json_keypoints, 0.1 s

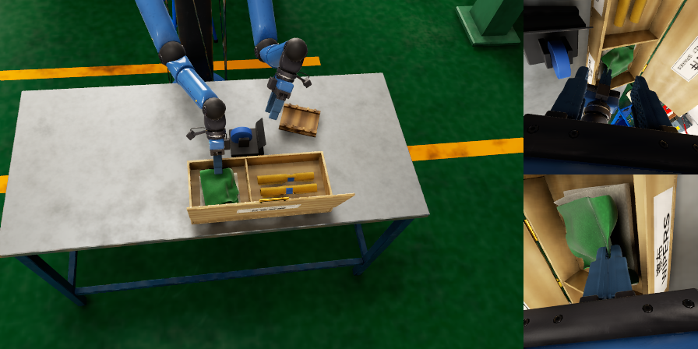R 765 -1 922, 62 -2 -78, -78 4 -62, 4. L 653 199 1079, 51 -38 -78, 84 0 55, 53. Base. Camera 1534 -88 2312, -46 15 -88, 18 98 8
{"right": {"points": [690.9, 1.7, 1016.1, 774.8, -1.8, 929.5, 756.2, -0.8, 914.7]}, "left": {"points": [592.4, 244.4, 1172.5, 683.6, 199.2, 1099.3, 622.6, 199.4, 1059.4]}, "base": [0.0, 0.0, 0.000]}

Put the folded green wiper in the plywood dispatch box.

{"right": {"points": [692.5, 1.9, 1012.6, 773.8, -1.6, 923.8, 758.0, -0.8, 911.6]}, "left": {"points": [592.5, 244.6, 1172.3, 683.7, 199.4, 1099.1, 622.7, 199.6, 1059.3]}, "base": [0.0, 0.1, 0.000]}
